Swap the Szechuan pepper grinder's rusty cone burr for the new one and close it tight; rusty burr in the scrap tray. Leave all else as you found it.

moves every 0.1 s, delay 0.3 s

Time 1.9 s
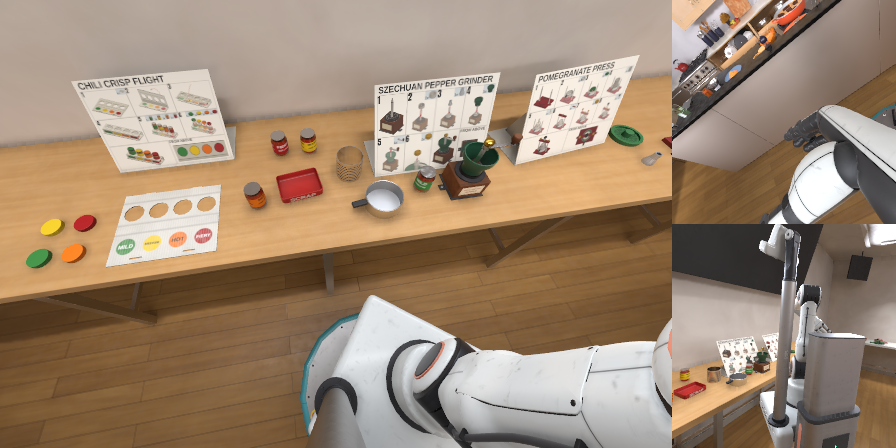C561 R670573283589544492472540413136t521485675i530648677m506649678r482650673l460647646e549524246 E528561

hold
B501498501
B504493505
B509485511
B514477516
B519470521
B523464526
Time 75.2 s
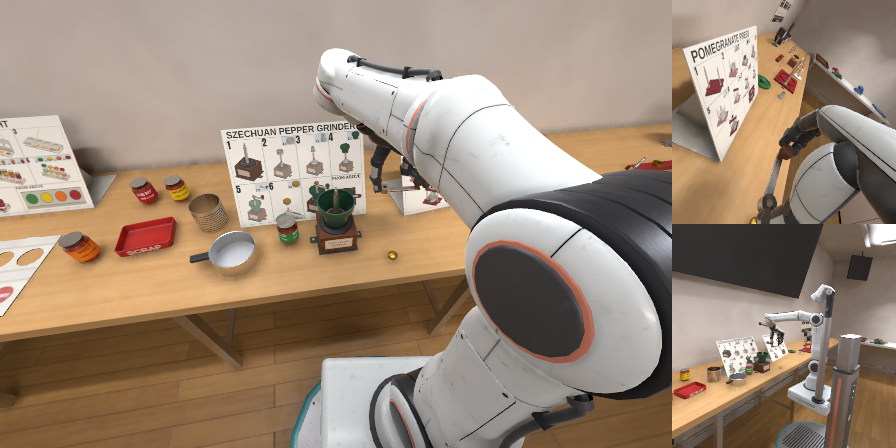C548 R545598375511599500599490513100t522506677i535628678m509625678r486561579l469560572e535528267 E499548

R553518496500501498500
R552519496
R551521496501501498500
R550523495
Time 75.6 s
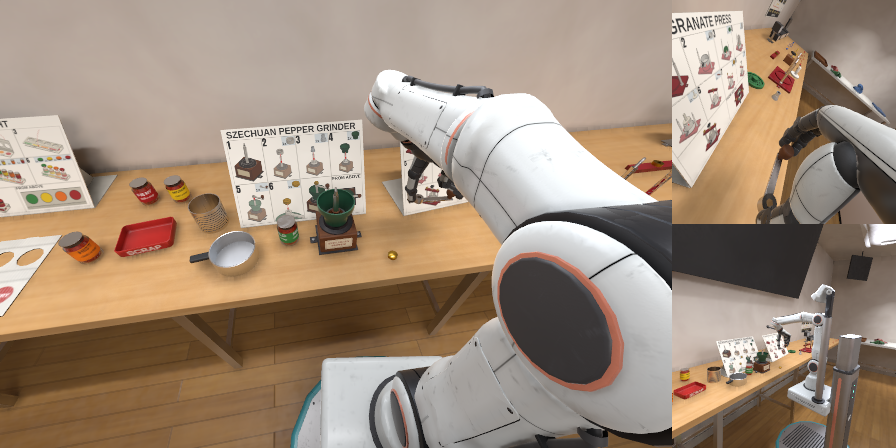C548 R565605374511599500599489511100t522506677i535628678m509625678r486561579l469560572e536528264 E499548

R549526495501500498500
R547528496501499498500
R545530496501498498500
R543533496501498498500
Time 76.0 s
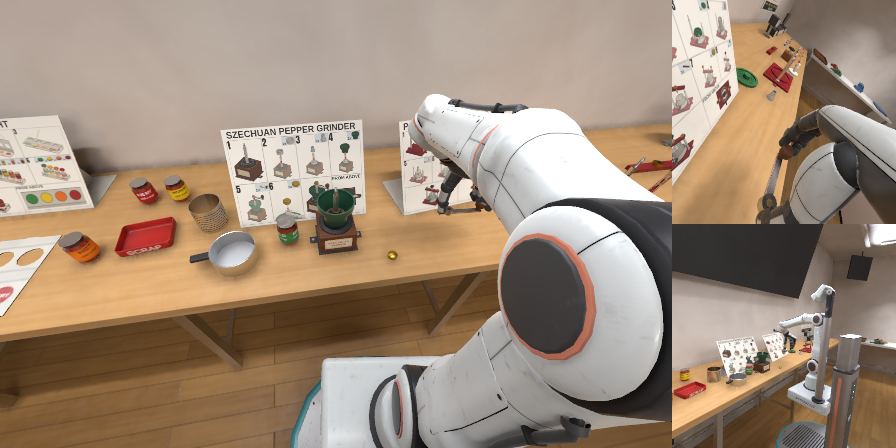C548 R590616372511599500599489511100t522506677i535628678m509625678r486561579l469560572e537528266 E499548

R542535496501498498500
R539535496501497498500
R535533497501497498500
R523527498
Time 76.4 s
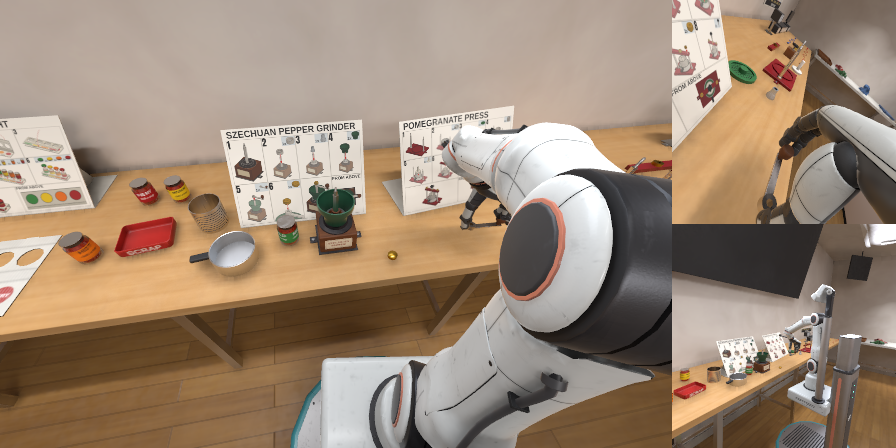C548 R609630371512599500598489514100t522506677i535628678m509625678r486561579l469560572e540528272 E499548

R511521499
R503515499
R500512499
R499507500
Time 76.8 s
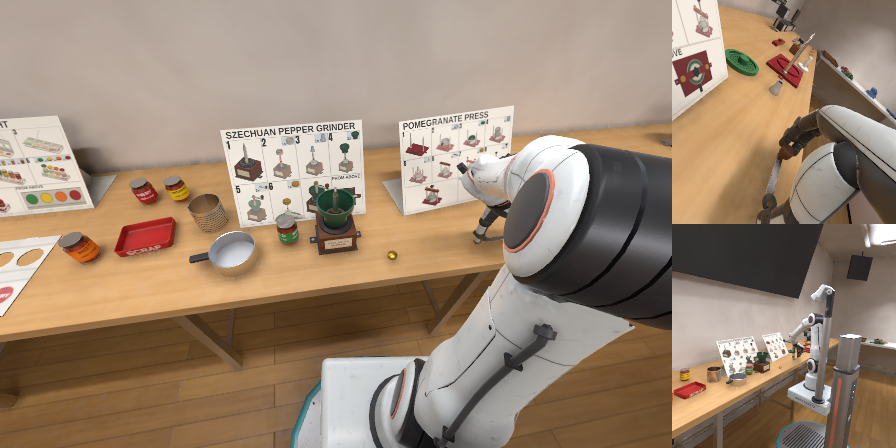C548 R619642370512599500598488517100t522506677i535628678m509625678r486561579l469560572e544529277 E499548

R499501500
R499501500500500499500
hold
Rt501512500i499493500m500494499
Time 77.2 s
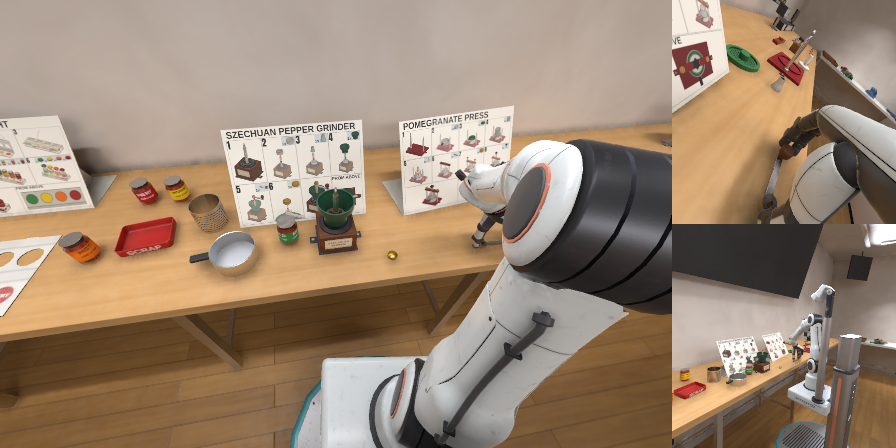C548 R620646370513599501598487517100t521506677i535628678m509625678r486561579l469560572e545530280 E499548

Rt500504500i500498500m500498500
Rt500499500i500501500m500501500
Rt500498500i500501500m500501500
Rt500497500i500501500m500502500
Rt500497500i500502500m500502500
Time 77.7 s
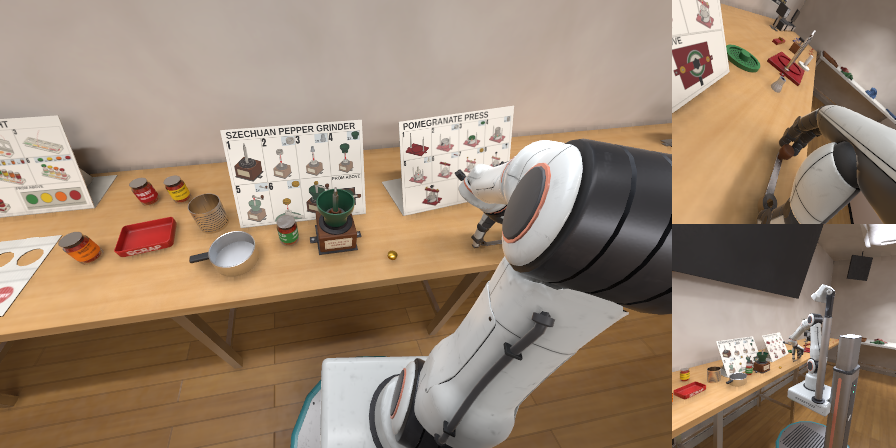C548 R620646370513599501598487517101t521506676i535629678m508626678r486561579l469560572e545530280 E499548

Rt500493500i499505500m500507500r500499502l500499502
Rt501487500i499510500m501511500r500496504
Rt501485500i499507501r500498508l501497507
R499501499t501488499i499503500r500499506l501499504
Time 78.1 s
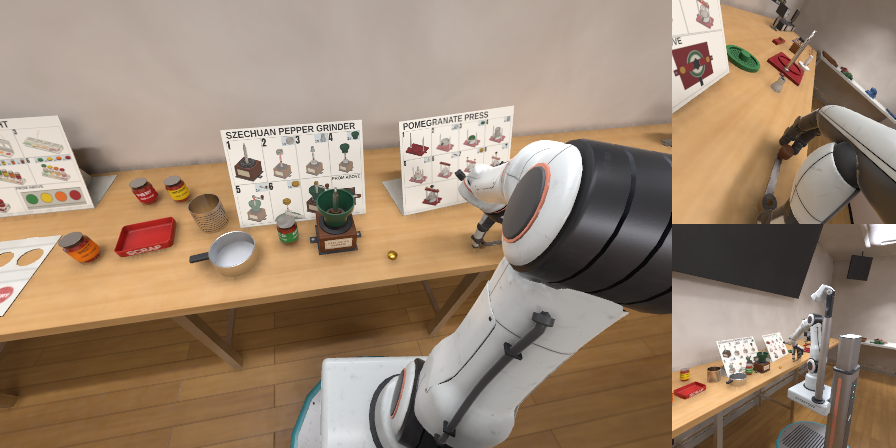C548 R620646371513599501598487517106t521504676i535633678m508630678r486560580l469559573e545530280 E499548

Rt500493499i499499500r500500504l501498507
R500499500t500497499r500500503l501499506
R500497500t500499500r500500503
R500496500t500502500r500500503
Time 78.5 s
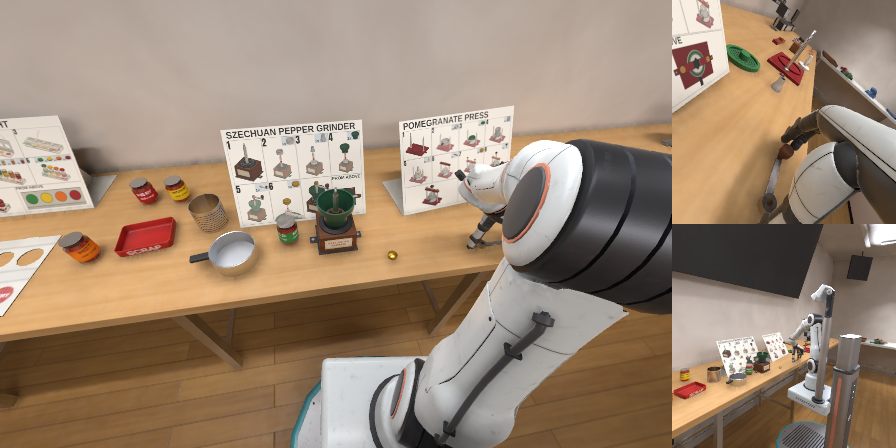C548 R620646370513599501598487517128t522490676i534640678m509639678r486558587l469557578e545530280 E499548

R500496499t500505501r500500503l500500501
R500498499t500505501r500500503
Rt500504500
hold
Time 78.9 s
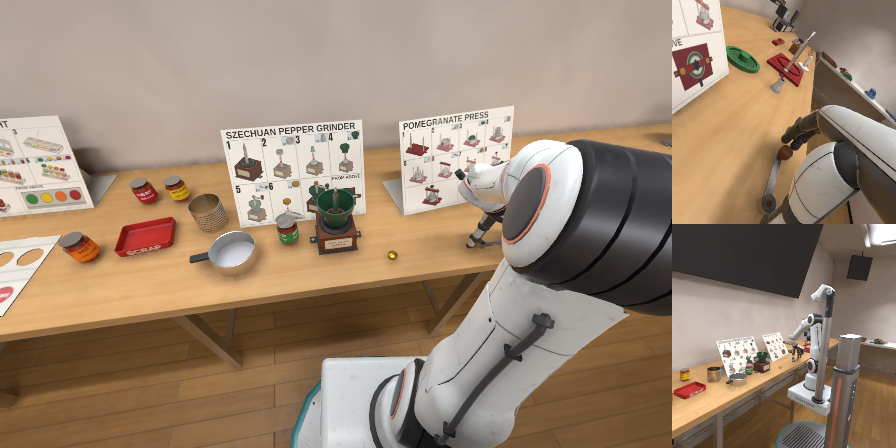C548 R620645370513599501598487517128t522490676i533639678m509639678r486557592l470556584e545530280 E499548

hold
R499487500t500497500i500503500m500503500
R498475500t500492499i500506500m500508500
R489467499502501501500i500506500
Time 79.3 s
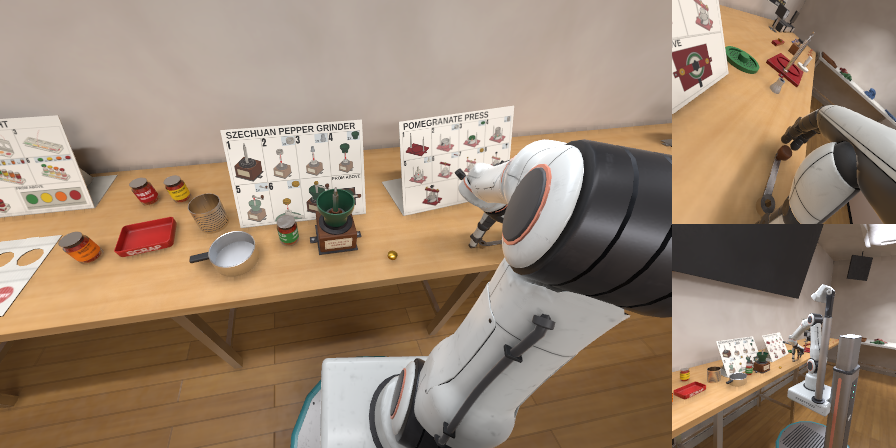C548 R620645370513599501598487517124t522494676i533639678m509639678r486558593l469556584e545530280 E499548

R478467497504502501500
R466467496506503502500i500501500
R459470496508504503500
R455471497508504503500
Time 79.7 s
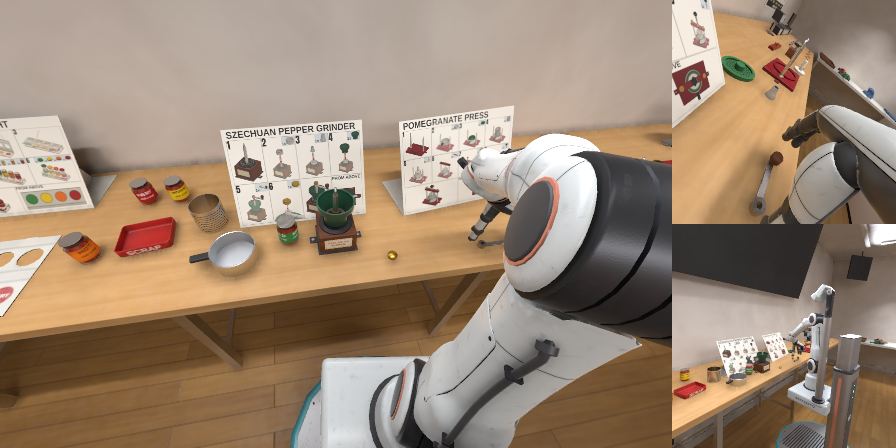C548 R615632370513599504598486515136t522487676i534647678m509647678r486558593l469556584e540528271 E499548

R453474496508503503500
R453477496508502503500
R452480496508502504500
R450482496508501504500
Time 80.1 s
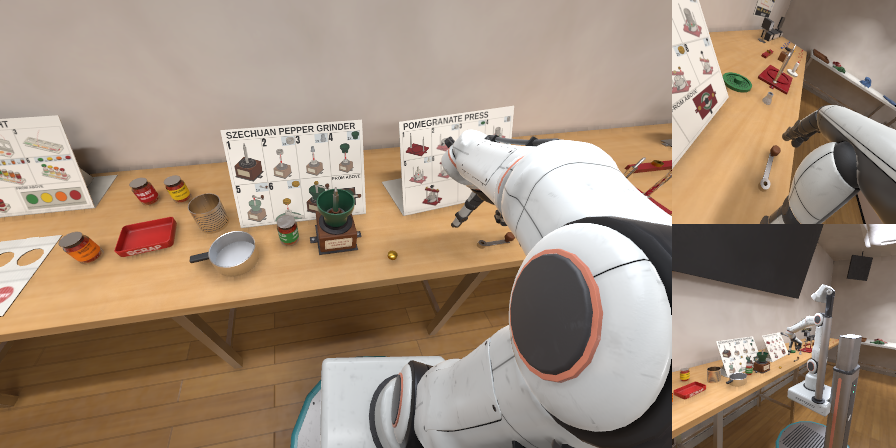C548 R596620369511598516599487507136t522486675i534647678m509647678r486558593l469556584e535528256 E499548

R450484496508500504500
R450486497508500504500
R449488497508499504500
R448490496507499504500
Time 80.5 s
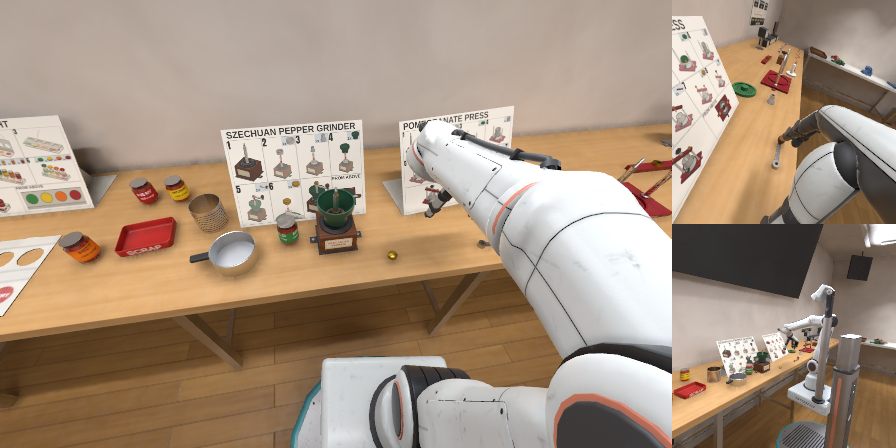C548 R577612368509596527599489504136t522486675i534647678m509647678r486558593l469556584e536529246 E499548

R448491496507499504500
R449492497508498504500
R448492497508498504500
R448493497508498504500
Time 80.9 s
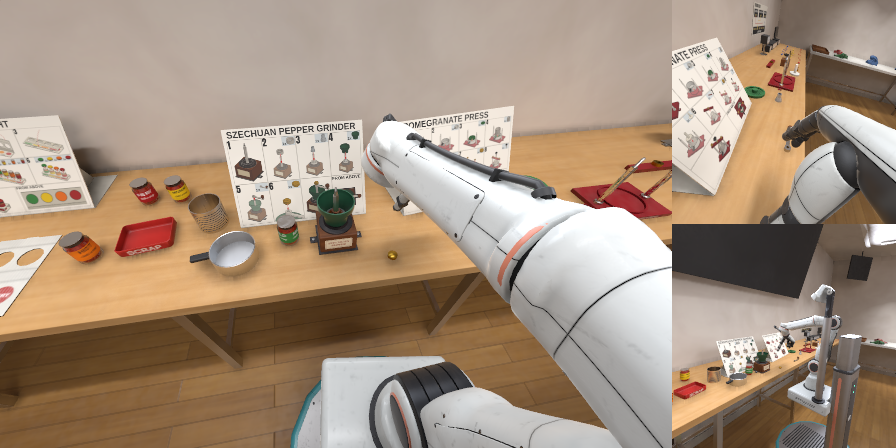C548 R552606367506591541600493502136t522486675i534647678m509647678r486558593l469556584e543531238 E499548

R448494497508498503500
R449493497508498503500
R448493497508498504500
R448494497508497504500
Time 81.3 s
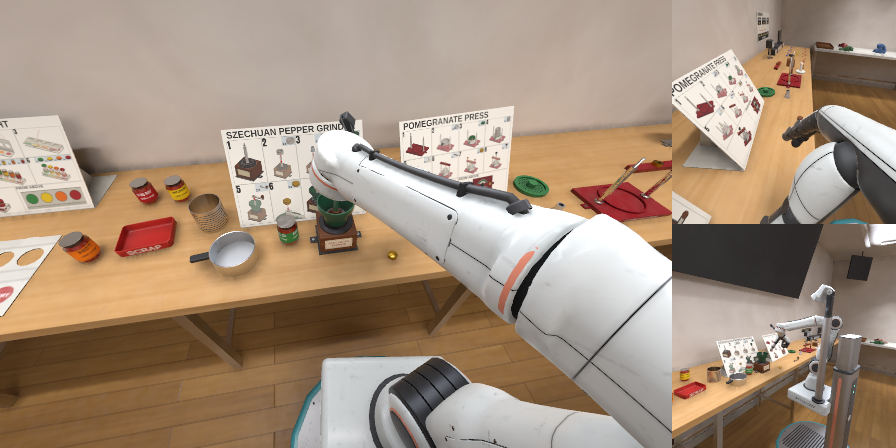C548 R529602366502585553600495503136t522486675i534647678m509647678r486558593l469556584e549531242 E499548

R451494497508497503500
R462495498506498502500
R472496499504498502500
R486498500
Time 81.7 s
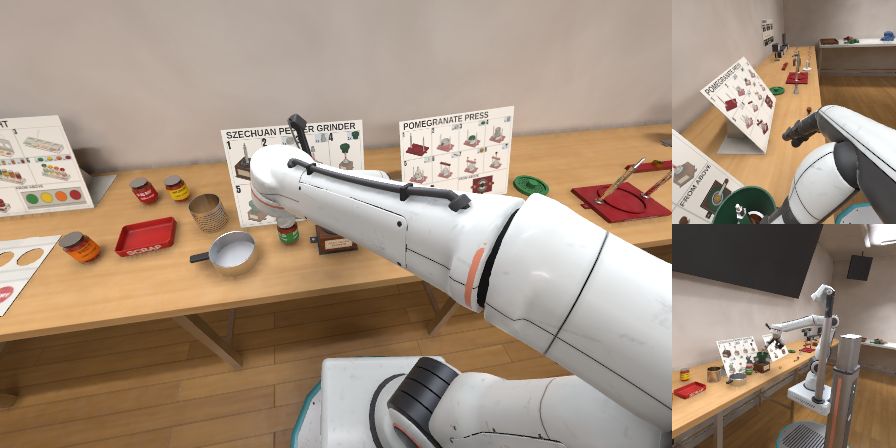C548 R507598365498577563600498505136t522486675i534647678m509647678r486558593l469556584e549529250 E499548

R496499500
hold
hold
hold
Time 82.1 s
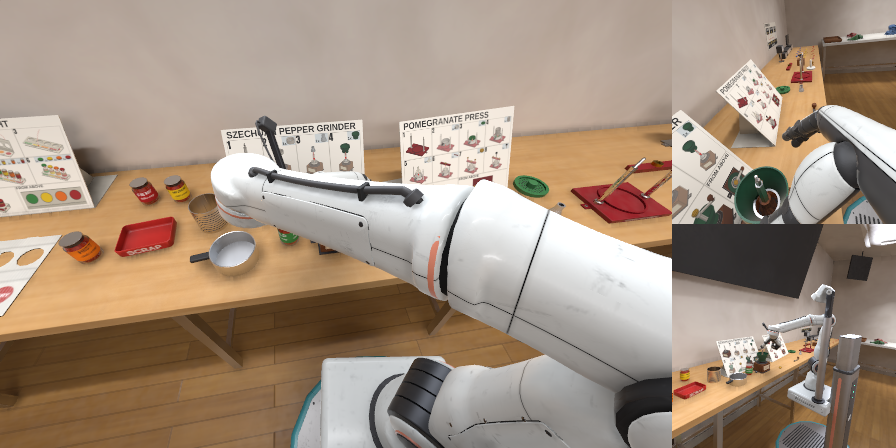C548 R499597364497575566600499506136t522486675i534647678m509647678r486558593l469556584e546528254 E499548

hold
R501500501
hold
hold
hold
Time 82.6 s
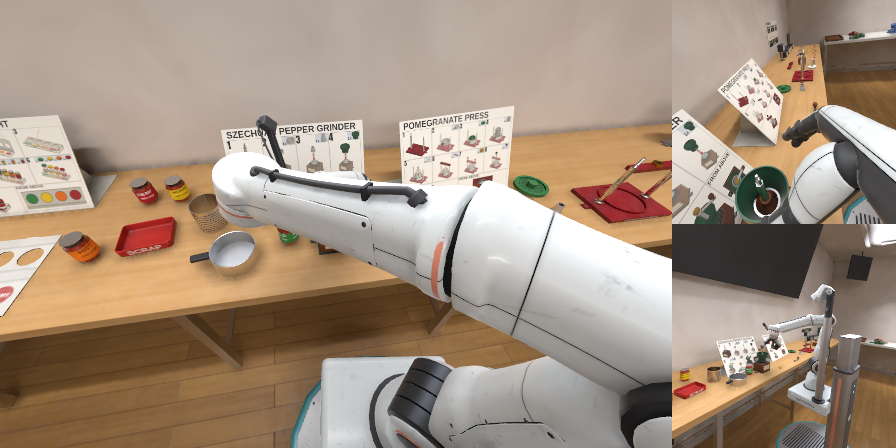C548 R499597365496575566600500507136t522486675i534647678m509647678r486558593l469556584e547529253 E499548

Rm500499500
Ri497501499m498479499
Rt500499500i492501499m498438479
Rt500498500i490502499m499422444
Ri492505498m501446435
Rm502479454
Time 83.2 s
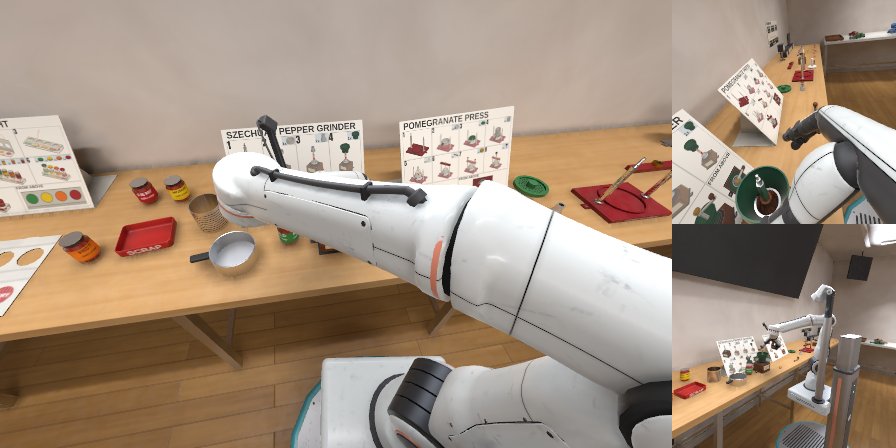C548 R499597365496575566600500507123t522486675i530644678m507617674r486558593l469556584e547528253 E499548

Rm501496482
Rm500499494
hold
R501501500
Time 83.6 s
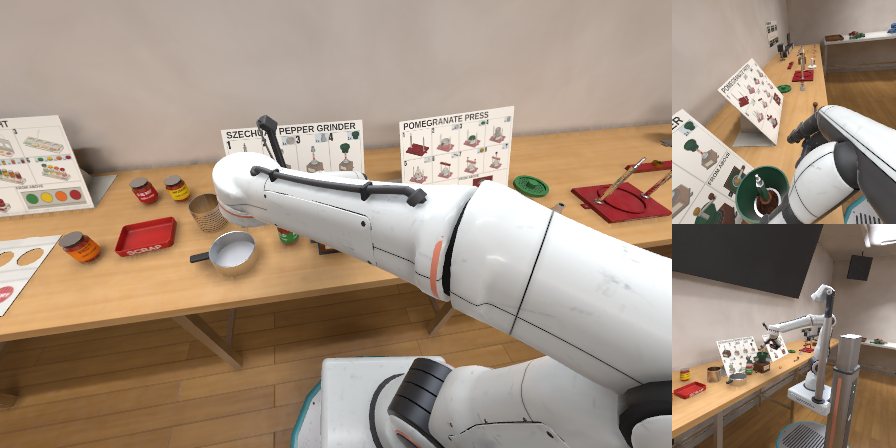C548 R499597365496575566600500506099t522484675i522647677m509562609r486558593l469556584e547528253 E499548

R500507507
R499514515
R499519521
R499520522501500501500
R499520516
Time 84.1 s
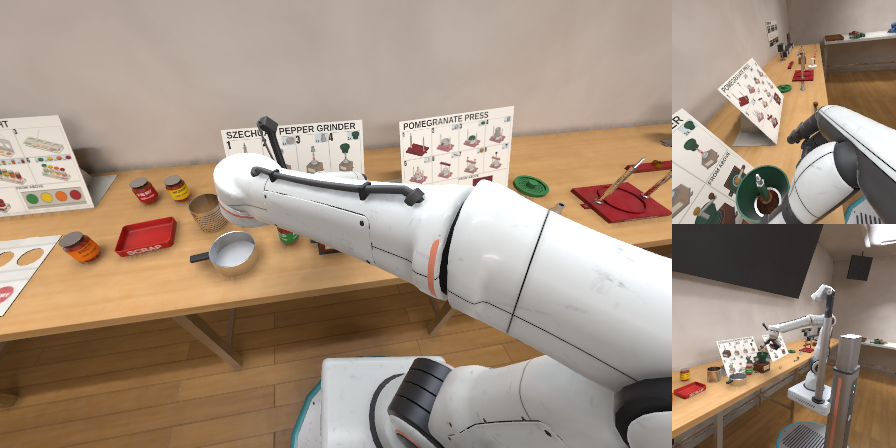C548 R499600367496575566600500507099t522484675i522647677m508562606r486558593l469556584e544528255 E499548

R500519508
R501516503500500500500
R501514500
R501509499
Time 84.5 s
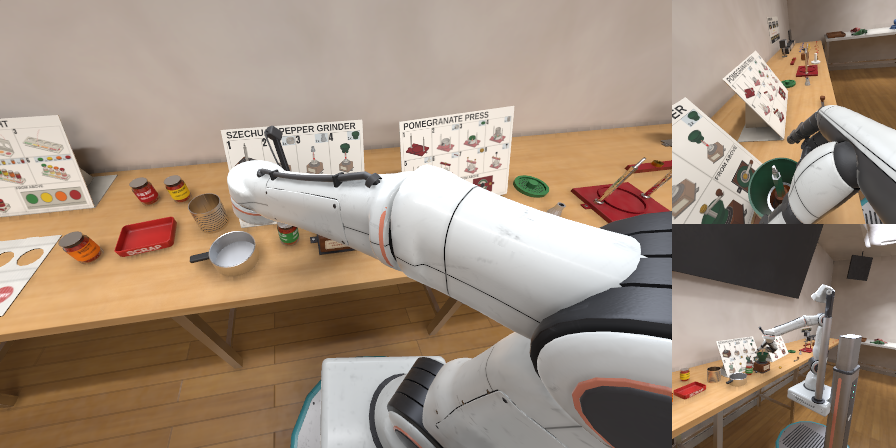C548 R498608374496575566600500506099t522484675i522647677m508562606r486558593l469556584e538528260 E499548

hold
hold
hold
hold
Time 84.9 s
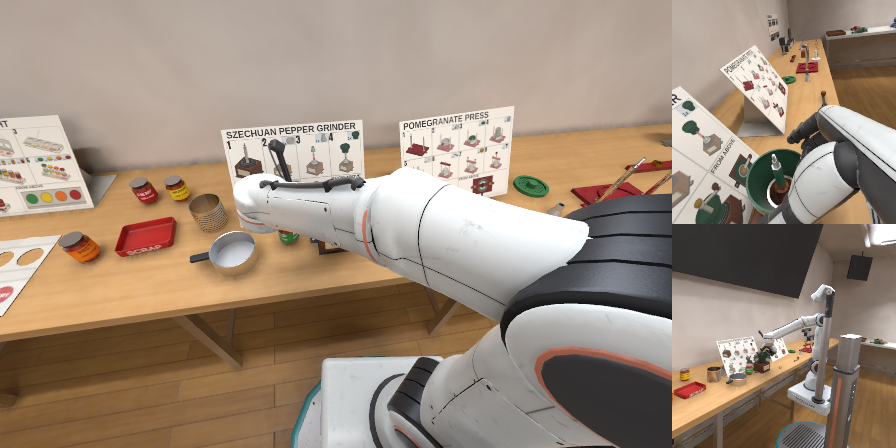C548 R498614375496575566600500506099t522484675i522647677m508562606r486558593l469556584e536528262 E499548

Rt500509501i500495501
Rt500514501i500489501
Rt500515501i500489501
Rt500512500i500492499
Rt499513500i499491499
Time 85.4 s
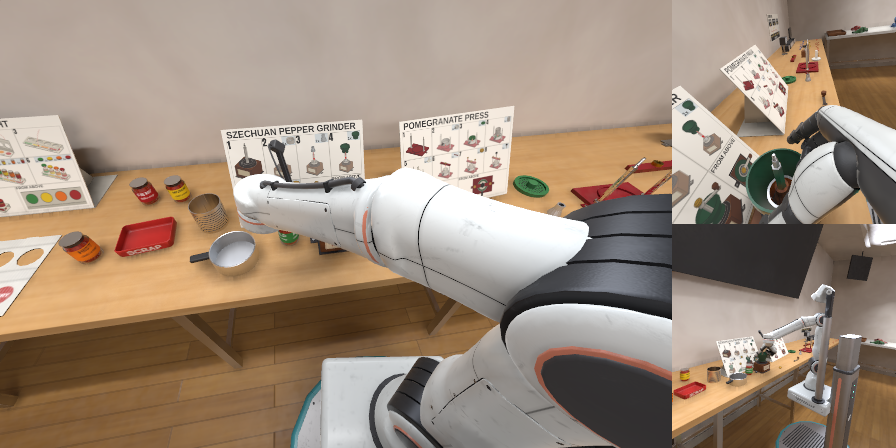C548 R498614375496575566600500506090t522490676i522641679m508562606r486558593l469556584e536528262 E499548

Rt499511500i499490500
Rt500502500i500501500
Rt501509501i501494501m501500498r500500499l501500499
Rt501518500i501483501m501499495r500500496l501501496
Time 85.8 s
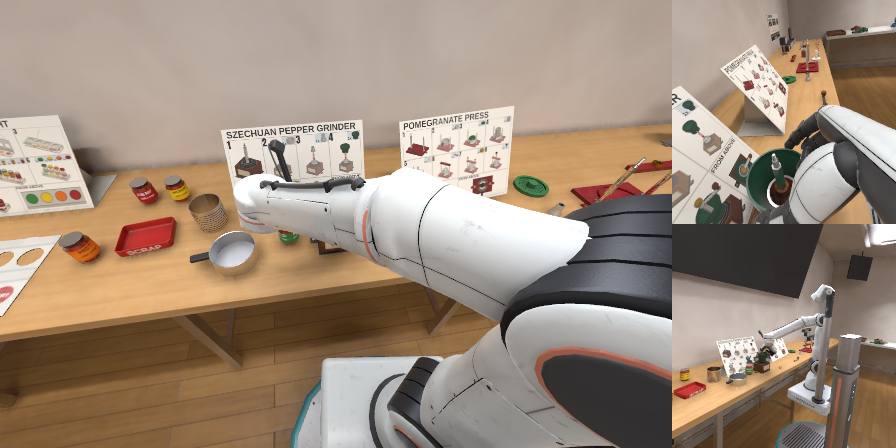C548 R498614375496575566600500506068t521506676i521628678m508562606r486558593l469556584e536528262 E499548

Rt501526499i501475500
Rm500500495r500500496l501501496
Rt501527498i502475499m500500495r500500496l501501497
Rr500500496l501501497
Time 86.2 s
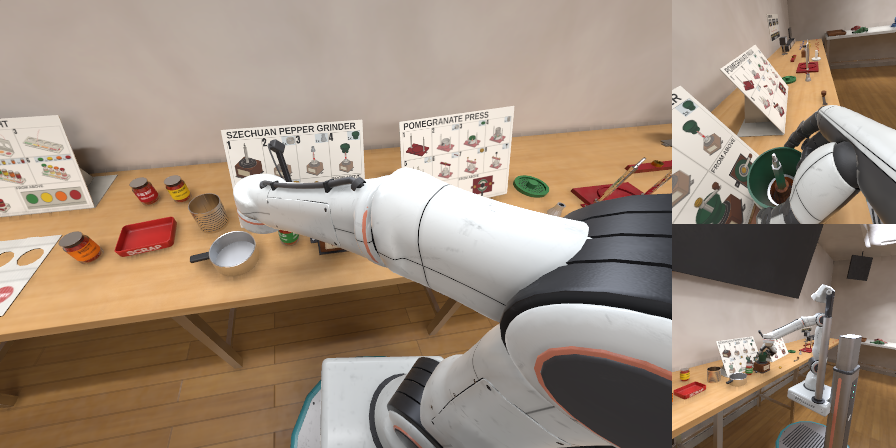C548 R498614375496575566600500506066t522508677i522627679m509562603r486558592l470556583e536528262 E499548

Rm500500496r500501496l500501497
Rm500500496r500501496l500501497
R501497500
R501491500m500500496r499501496l500501497
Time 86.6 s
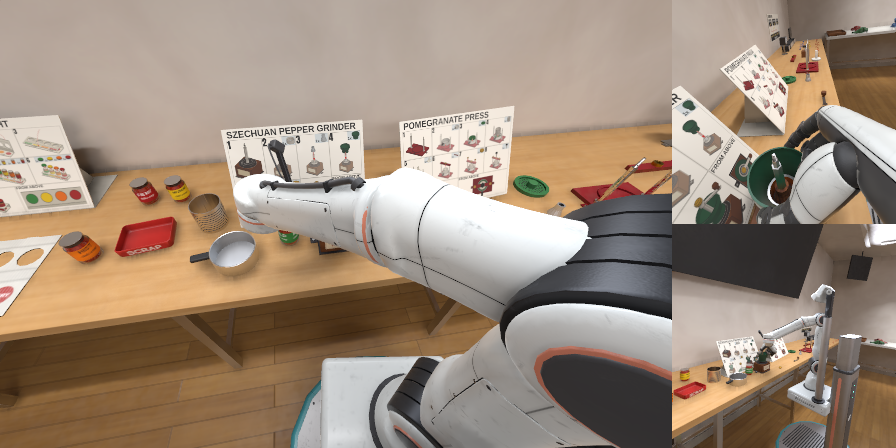C548 R498614375496575566600500506064t522508677i522626678m509561597r486558586l470558578e536528262 E499548

R501485500
R501481500m500501497r499501497l500501498
R501475499m500502498r500502498
R501463500
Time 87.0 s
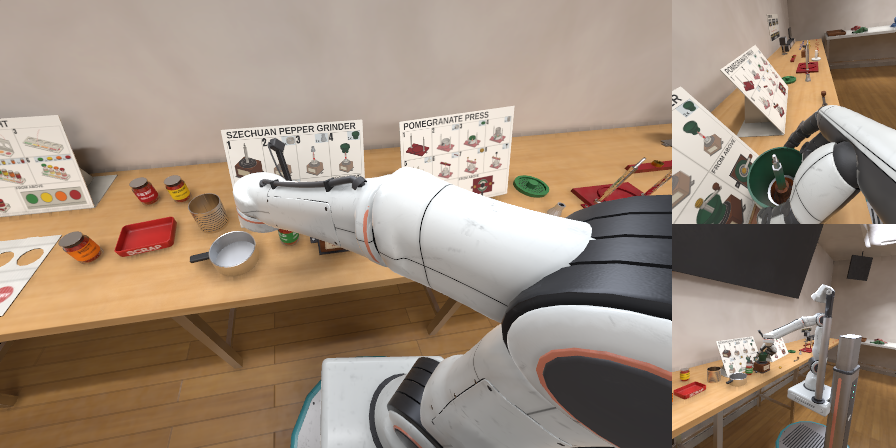C548 R498611375496575566600500506064t521509677i522627678m509562592r486559581l469559574e537528261 E499548

R501454500
R500449500
R505452500500501500500
R517460500501503500500
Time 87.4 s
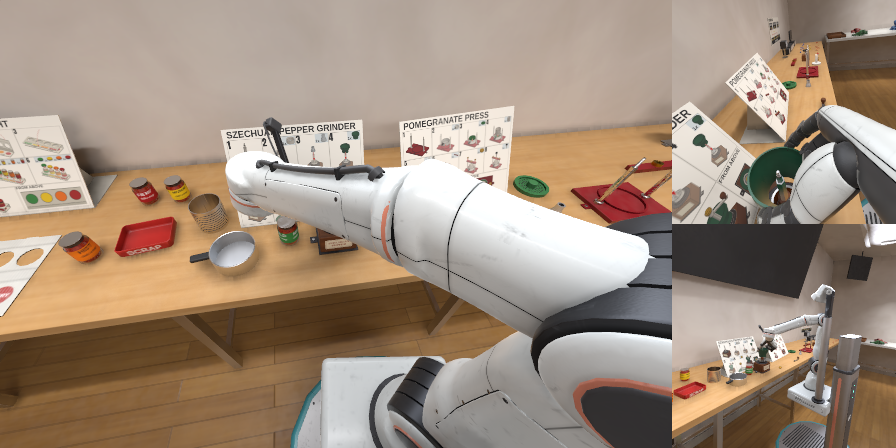C548 R498598375496575566600500506065t521509677i522627678m509563589r486560579l469560573e541528258 E499548

R530475501501506500500
R542494501501509500500
R549507501501510500500
R552512500500510499500
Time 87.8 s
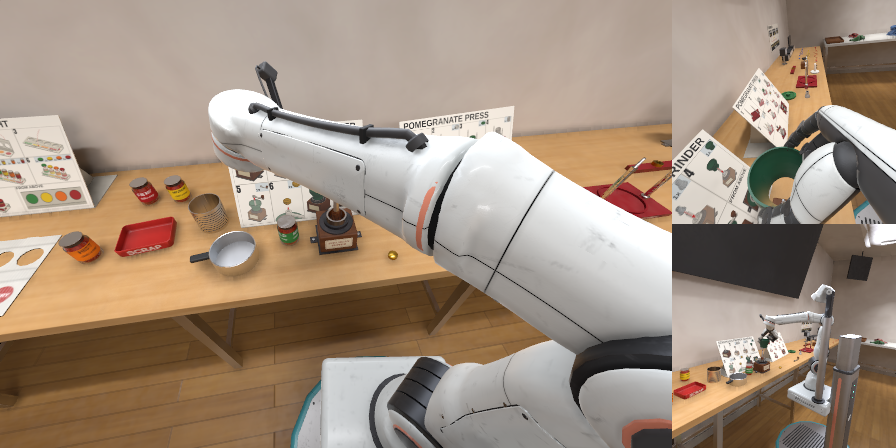C548 R501581375497575566600500504065t521509677i522627678m509563589r486560579l469560573e543528255 E499548

R551512500500511499500
R551515500500511499500
R549519500501510499500
R548523500501510499500
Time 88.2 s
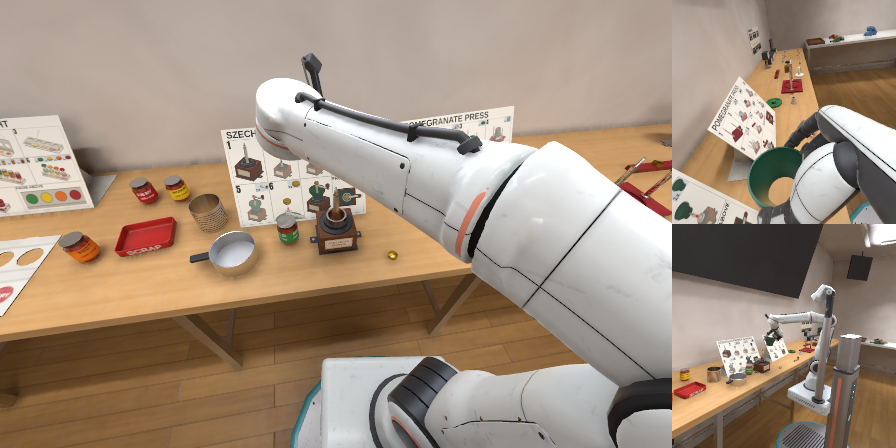C548 R524582376506575566599501490065t521509677i522627678m509563589r486560579l469560573e545529249 E499548

R544528499500510499500t503526499i501475500
R541533499500509499500
R538537500500507499500
R533541500500506499500
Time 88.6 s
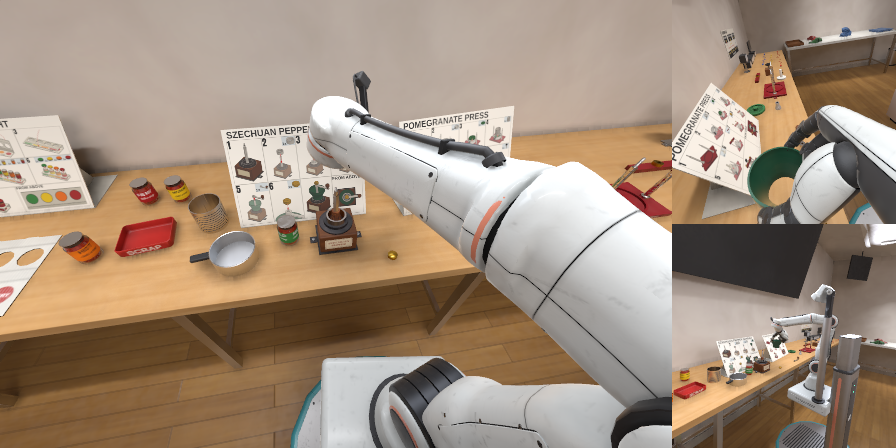C548 R545591376515575565597501476065t521509677i522627678m509563589r486560579l469560573e543529246 E499548

R529544499500505500500
R527546499500504500500
R525547499500504499500
R522545499500504499500
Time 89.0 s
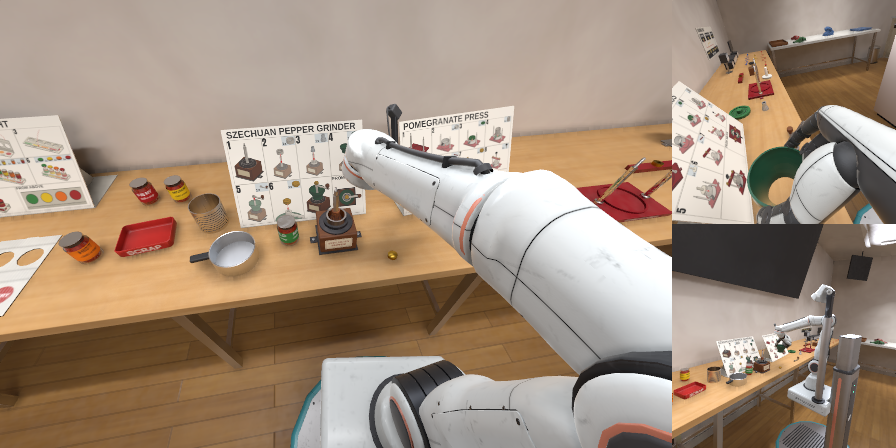C548 R559605377521575563595501468065t522509677i521627678m509563589r486560579l469560573e540529249 E499548

R518540499
R511529499500502500500
R504519498
R500513499
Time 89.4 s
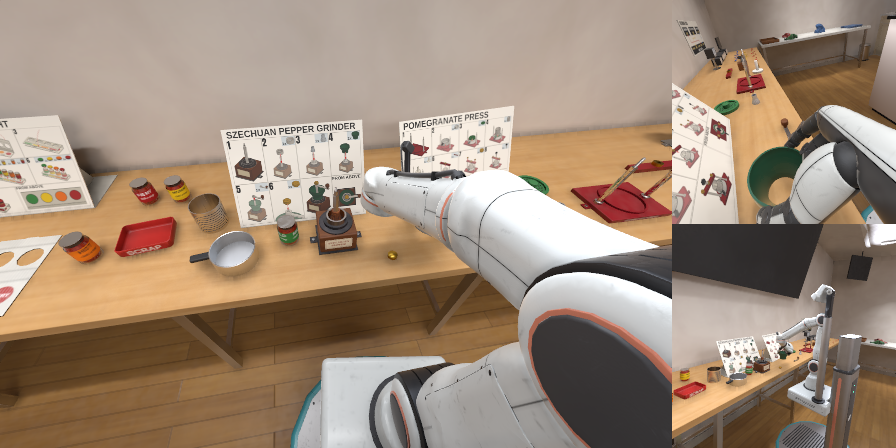C548 R572628377525575562593501462065t522509677i521627678m509563589r486560579l469560573e537528261 E499548

R500510499
R500505499
hold
R500501499t500525498i501474499
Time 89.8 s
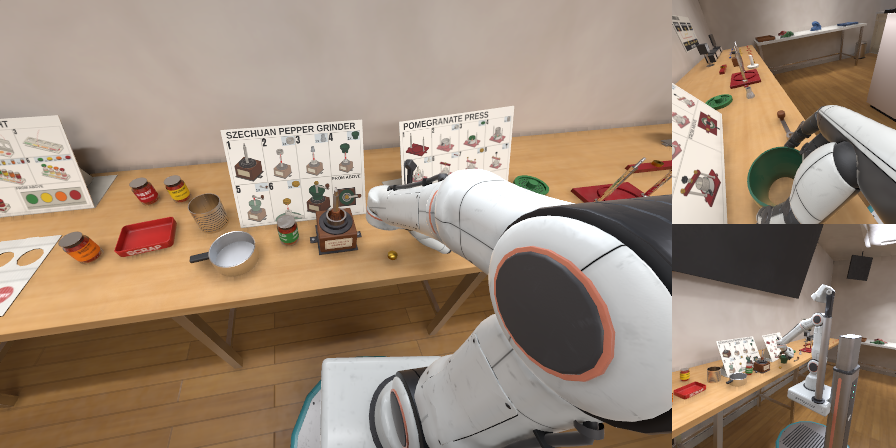C548 R574635377526574562592501461065t522509677i521627678m509563589r486560579l469560573e536528266 E499548

hold
Rt500515500i500484501
Rt500503500i500498500
Rt501500500i500501500
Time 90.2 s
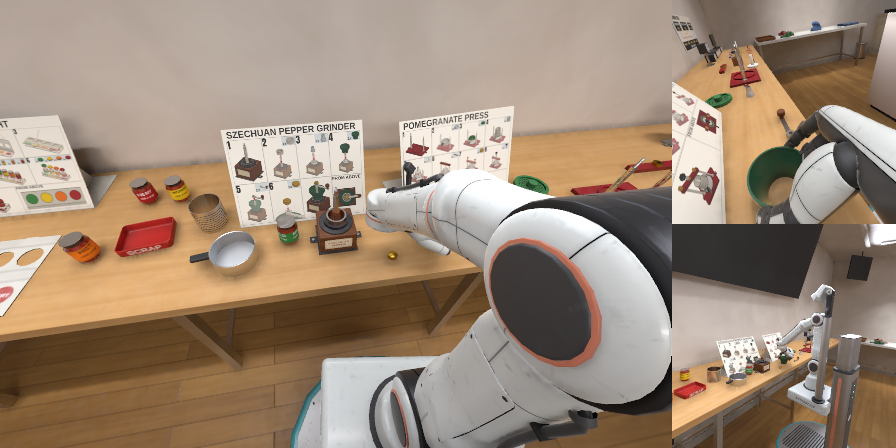C548 R573636377526574562592500461065t523509677i522627678m509563589r486560579l469560573e536528267 E499548

Rt500499500i500502500
Rt500499500i500502500
Rt500498500i500502500
Rt500490500i500507500m500499505r500499502l501498503
Rt499485500i500512500m500498510r500499505l500498504
Rt499489500i500508500m500498510r500496507l501497508
Rt499496500i500501500m500500509r500498509l500499505
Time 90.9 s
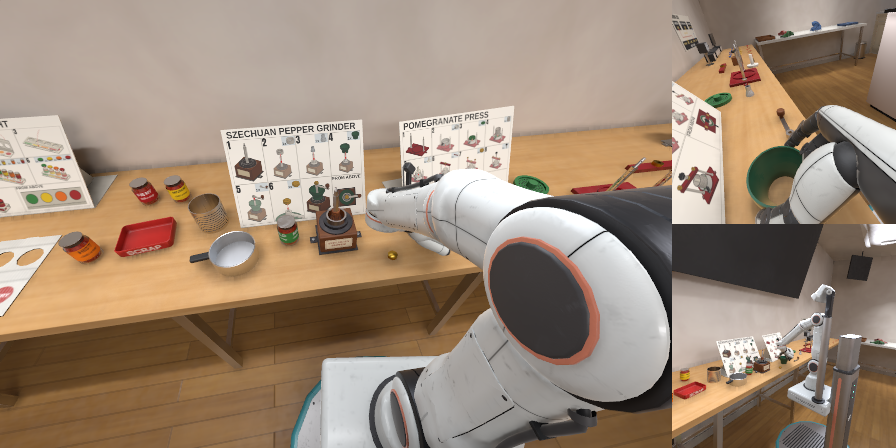C548 R573637377526575561592501461071t523505677i522631678m509563589r486560579l469560573e536528267 E499548

Ri500498500m500500506r500500506l500500504
Rm500501504r500501505l500500502
Rm500500502r500500503l501500502
Rr500500503l501500502
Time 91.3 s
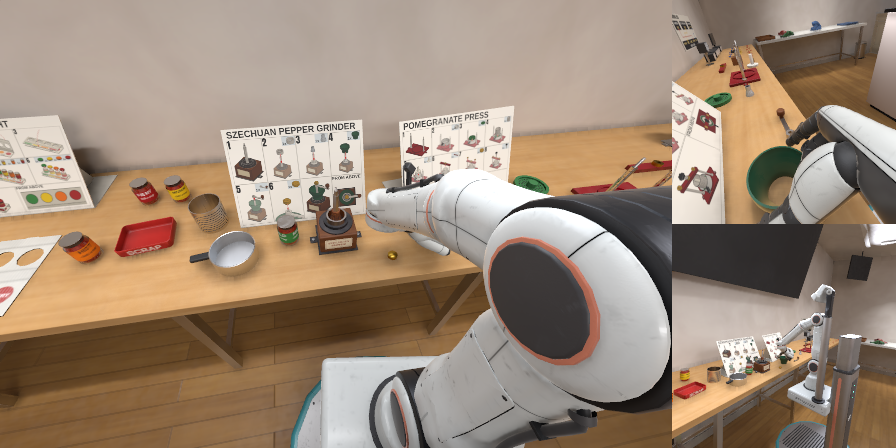C548 R573637377526575561592501461087t522492677i522640679m509561602r486557589l469557580e536528267 E499548

Rr500500502l501500502
R500496499t500504500i500496500m500500501l501499502
R498486496t500509500i500491500
R492477492500499500500t500511500i500489500l500499501
R480474488500497500500t500511500i500490500
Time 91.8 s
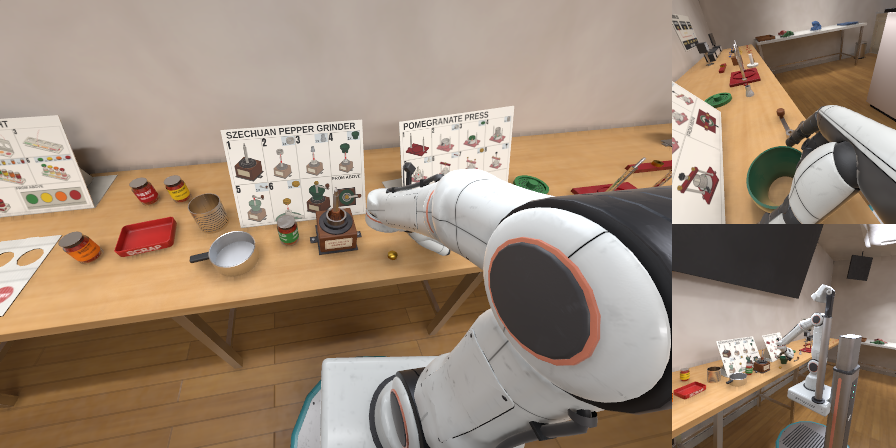C548 R573637376526575561592501461086t521493677i522639678m509562605r486558594l470557583e536528266 E499548

R469475486500495500500t500511500i500490500
R462478485500494500500t500510500i500490500
R458481486500493500500t500510500i500490500
R456485487499492500500t500509500i500490500
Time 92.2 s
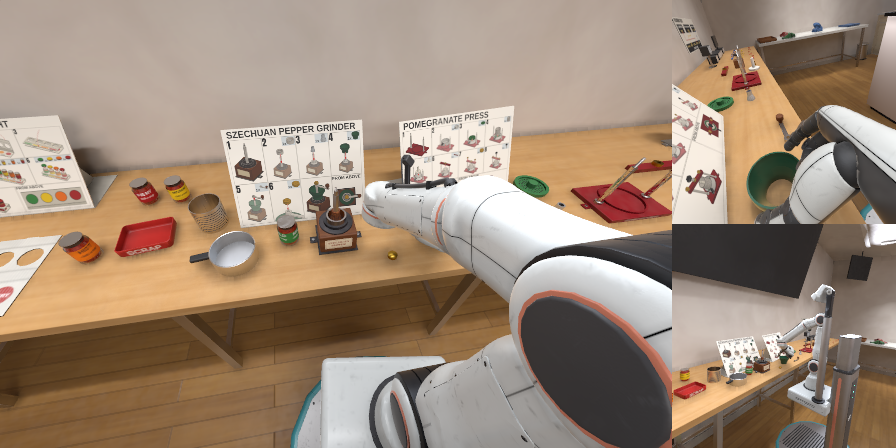C548 R567627372524575562593500464066t522506677i522626678m509562606r486558594l470555585e538528254 E499548

R455489489499491501500t500509500i500489500
R454493491500490501500t500509500i500488500
R452495493500490501500t500509500i500487500
R452497495499489501500t500510500i500494500
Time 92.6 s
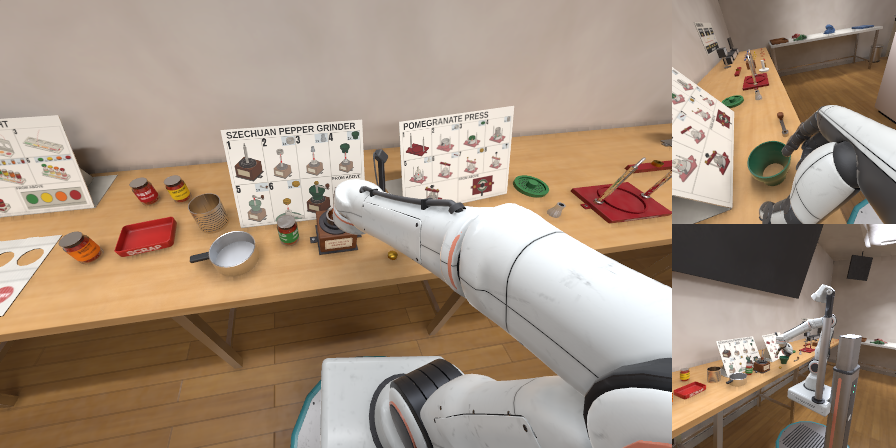C548 R548619366518575564596499473047t522519677i522612679m509562606r486558594l470555585e544529247 E499548

R452497498499489501500t500510500i500495500
R452495501499489501500t500504499i500493499m500500499r500500499l500500499
R452493503499489501500i499497500m499500500r500499500l501500500
R453492506500490501500t500502499i500497499
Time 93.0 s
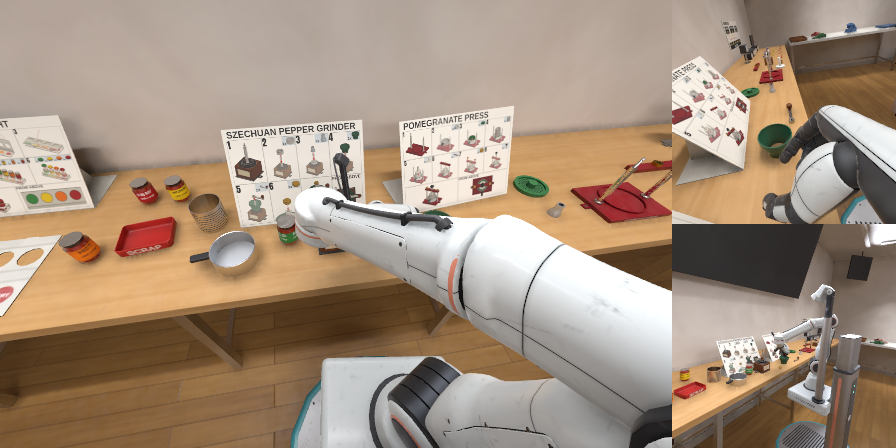C548 R527617363509575566599499488029t522530677i522600679m509562606r486558594l470555585e547529250 E499548

R459492507500491501500t501511499i501491498m500500497r500500497l501500498
R468493505499493501500t500502501i500501500m500501500r499500500l500500501
R480495503500495501500m500500501r500500501l500500501
R491498502i499506501
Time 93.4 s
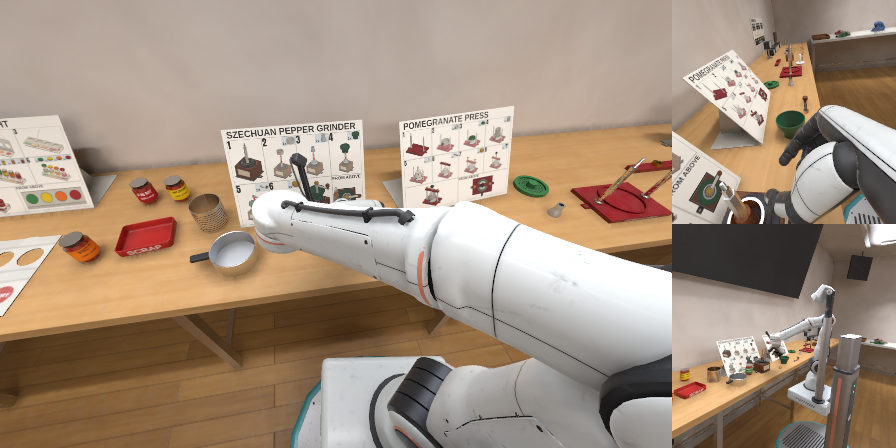C548 R506614365500575566600499501022t522534676i522595678m509562605r486557594l470555584e543528256 E499548

hold
hold
hold
R501505507
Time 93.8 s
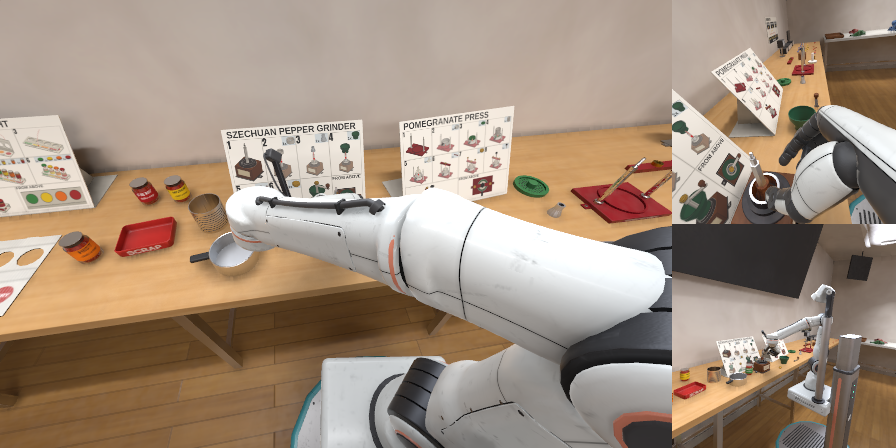C548 R498612366496575566600499507022t522536677i522596678m509562605r486557594l470555585e542528257 E499548

R501511515
R500515518499500501500
R500515516
R500513511
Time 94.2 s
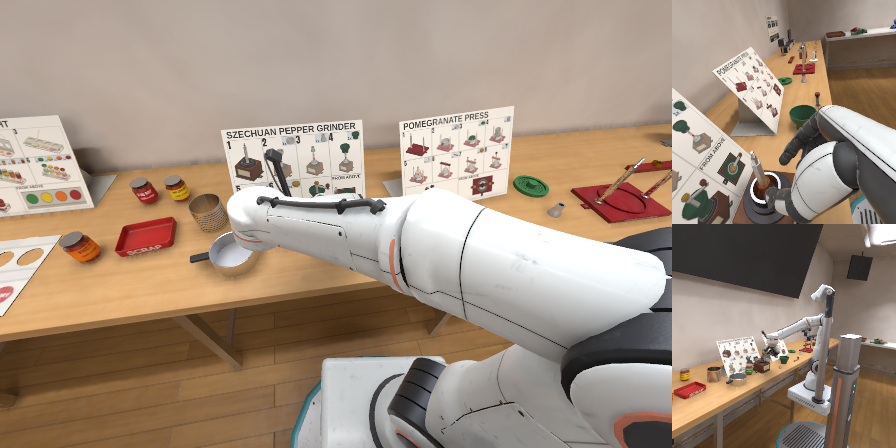C548 R498614368496575566600500507022t522536677i522597678m509562606r486557594l470555585e539528259 E499548

R500510507
R501505503
hold
hold
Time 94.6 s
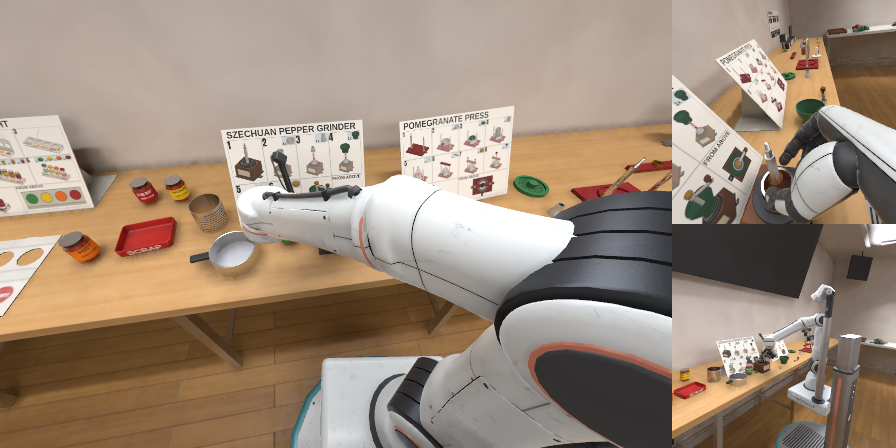C548 R498620374495576565600500507022t522536677i522597678m509562606r486557594l470555585e535528263 E499548

hold
hold
Rt500505500i500497500
Rt500511500i500492500
Rt499514500i500488500
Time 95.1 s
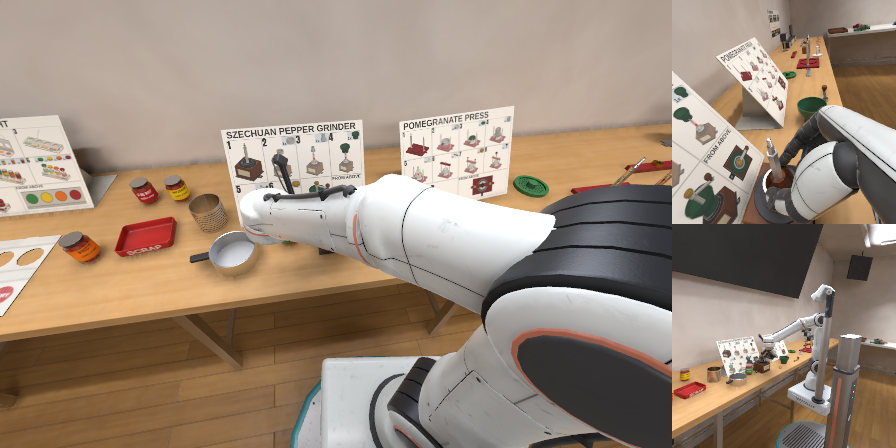C548 R498621375495575565600500507022t522536677i522597678m509562606r486557594l470555585e534528264 E499548

Rt500511500i501488500
Rt500504498i500496498m500500499r500500499l500500499
Rt501512495i501492496m500500496r500500496l500501497
Rt502521492i503484493m500499495l501500496
